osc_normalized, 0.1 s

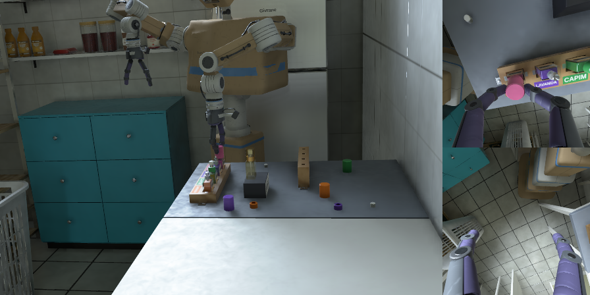R 309 -269 307, 0 0 -100, 0 100 0, 126, tips 0 -74 146, 0 74 147. L 401 223 101, -1 1 -100, 95 32 -1, 25, tips 0 20 145, 0 -22 146. Base. Camera 1704 1317 581, -74 -61 -27, -62 78 -7

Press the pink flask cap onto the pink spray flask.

[0.000, 0.000, 0.000, 0.000, 0.000, 0.000, -1.00, 0.000, 0.000, 0.000, 0.000, 0.000, 0.000, 0.000, 0.000, 0.000, 0.000, 0.000, 0.000, 0.84, 0.000, -0.003, 0.008, 0.000, 0.000, 0.000, 0.000, 0.000, 0.000]
